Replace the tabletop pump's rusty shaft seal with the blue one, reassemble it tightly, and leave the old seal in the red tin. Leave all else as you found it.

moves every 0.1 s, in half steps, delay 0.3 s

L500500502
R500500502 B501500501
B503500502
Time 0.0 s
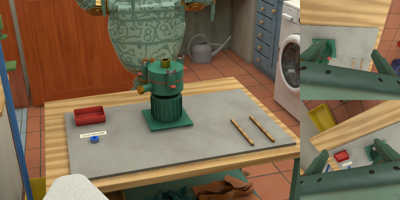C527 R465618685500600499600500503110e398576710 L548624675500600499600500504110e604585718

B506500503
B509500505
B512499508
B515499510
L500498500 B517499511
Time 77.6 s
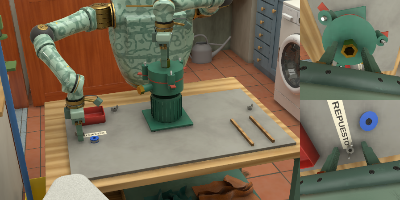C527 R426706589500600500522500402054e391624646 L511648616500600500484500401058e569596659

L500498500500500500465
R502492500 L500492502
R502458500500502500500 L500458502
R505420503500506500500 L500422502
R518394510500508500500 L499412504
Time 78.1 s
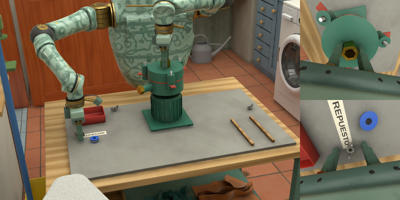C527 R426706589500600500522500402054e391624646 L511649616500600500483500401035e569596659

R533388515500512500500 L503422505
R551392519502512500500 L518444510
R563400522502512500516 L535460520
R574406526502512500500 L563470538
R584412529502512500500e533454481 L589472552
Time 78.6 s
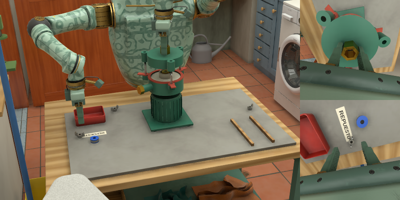C527 R432683591500600499514499401054e389613648 L512632616500600500483500401035e567587663

R589420532500512500500e542454478 L605480562
R593428533500512500500 L609492565
R597434533502512500500 L607506564
R601440534502512500500 L605518562
R605446535500512500500 L602536559502498500500
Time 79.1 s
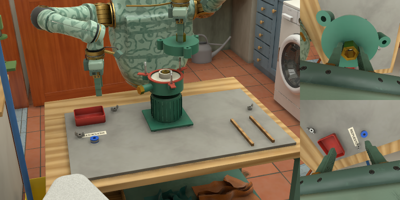C527 R453659597500600499503499400070e398602643 L533627629500600500483500401035e593583673

R605452535500512500500 L594552557
R607458536500512500500 L581572550
R609468536500512500500 L565588541
R611480536500512498500 L545602528
R607494536500512498500 L525610518
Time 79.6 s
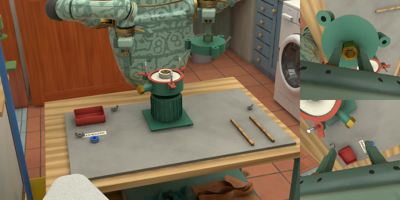C527 R481645606499600500491500400070e418593636 L559637644500600500484500401035e618593688

R584516527 L510614510
R555534518 L501618504
R525534509 L498616502500500500500
R505524503 L497612503e499562494
R500512502 L497596503e497554495
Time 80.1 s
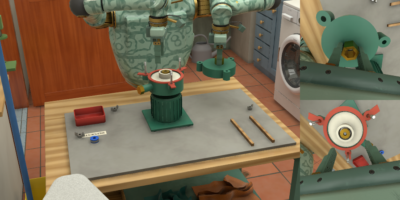C527 R508644615499600500482500402070e439593632 L568668650500600500484500401035e626614691

L497574503e495542495
L500548502e497528497
L500524502e498518500
L498506502e497506497
Le498500498
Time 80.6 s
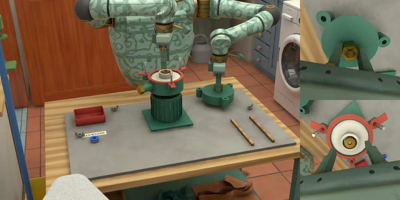C527 R510648616500600500483500402070e440595631 L568695650500600500484500401035e626628690

hold
hold
R500524502 L500504502502500500523
R500548500 L500500502
R500552500
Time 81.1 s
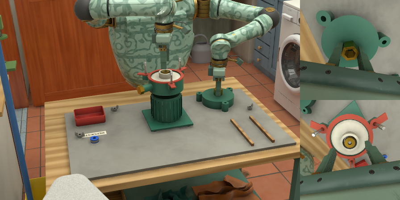C527 R510648616500600500483500402070e439595631 L568697650500600499484499401035e626628690

R500538502
R500522502
R500510502500500500460
R500502500500500500460
R500500500500500500460
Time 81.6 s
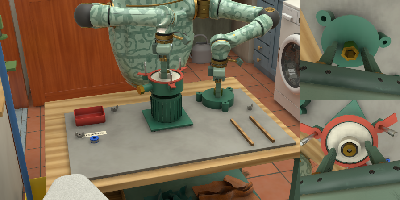C527 R510659616500600500483500402070e439601629 L568697650500600500484500401058e626628690

R500498502500500500490
R500492502500500500490 L500492500
R500458500500500500490 L500456500500504500500
R497422497 L498414500500516500500
R480402481 L492386498500548500500
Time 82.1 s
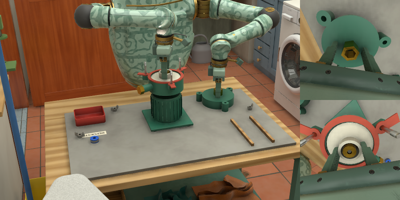C527 R510659616500600500483500402050e439601629 L568696650500600500484500401058e626628690

R462408459 L485376495500580500500
R445442435 L472376486500596500500
R430478417 L458382477500600500490
R425510410498500500500 L440392466500602500500
R425532412 L425404457500600500500
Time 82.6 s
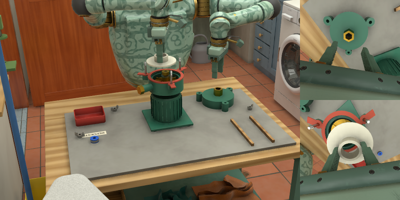C527 R505639609500600500483500402050e438591633 L566671649500600500445500417058e626617690

R430550417 L413420450500600500500
R435562422 L401436446500600502500
R438574427 L392454442500602502500
R443582432 L388472439500600500500
R450592440498500500500 L385488436500600502500
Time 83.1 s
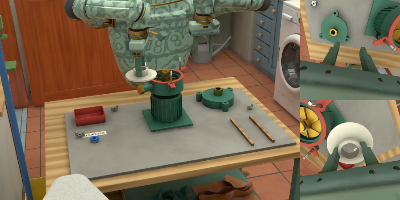C527 R485646586500600501483501402050e430594633 L547645637500600500400500495048e611605675

R458600450 L387504436500596502500e373530452
R469608463 L405520449498568502500e392530468
R481616473 L427530461498538502500
R493620486 L460532479498516502500
R501616496 L485526493
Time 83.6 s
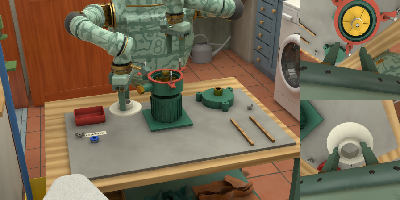C527 R471673569500600501483501402050e430611628 L517641619501600501435500576048e574609656

R504598501 L498516500
R503576503
R503550503
R502530502
R502512502
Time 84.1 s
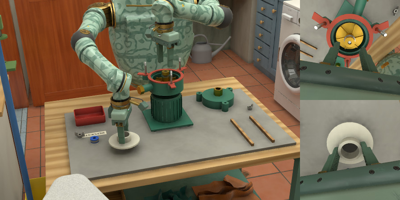C527 R469700567500600500483500401050e433625627 L512647616500600500441500581048e568614655

hold
hold
hold
R500500500498500500519 L500512500500542500500e497516497
R500498500 L500524500500584500500e497534497
L500530500500600502500
